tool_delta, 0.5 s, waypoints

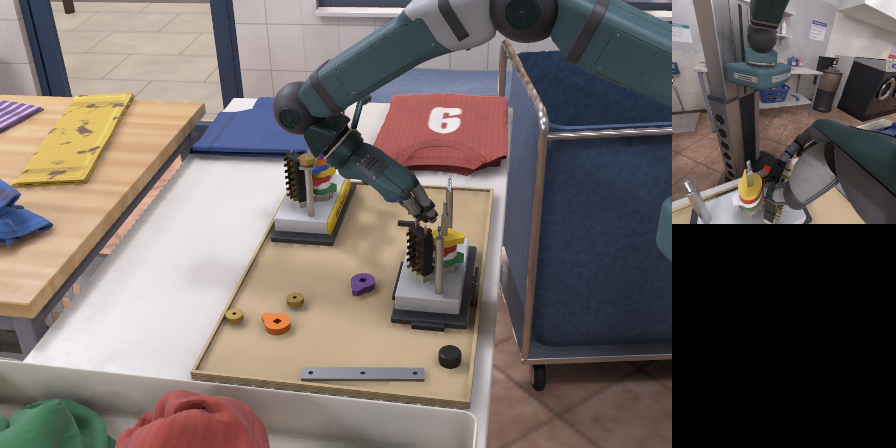R 93 634 1085, 47 83 31, 55 0 -84, 20, tips 17 23 124, 15 72 125, 6 44 66. Base. Camera 805, -3 52 86, 100 5 0

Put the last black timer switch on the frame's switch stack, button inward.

R486499517498501498485t501505499i501495499m500500500 B500500500
